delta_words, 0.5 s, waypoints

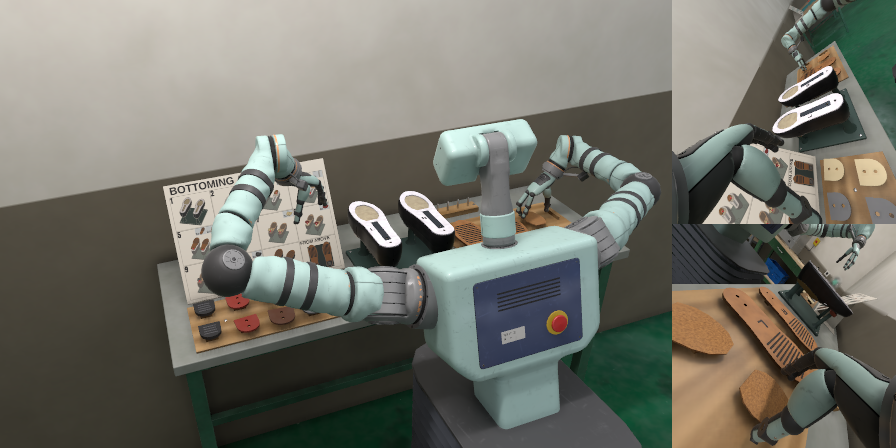R 553 876 1517, 0 100 0, -94 0 -34, 69, tips 13 -2 105, 17 80 107, 3 80 105. L -84 664 1185, 0 100 0, -58 0 -82, 81, tips 13 10 103, 18 -89 104, 3 -90 105. Base. Camera 913, -2 51 86, 100 4 0

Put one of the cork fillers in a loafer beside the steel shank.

R down 18 ccw 1 close 4t500503500i501506498m500497500 L right 0t500500500i500500500m500500500 B500500500
